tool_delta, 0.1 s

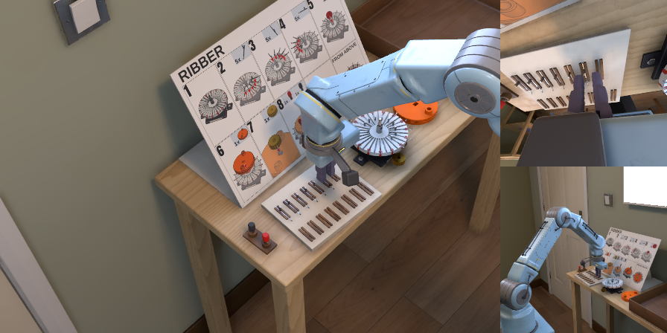R 51 1090 883, 0 100 0, 76 0 65, 12. Camera 1887, -6 77 64, 100 8 0

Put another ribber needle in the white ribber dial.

R500502505
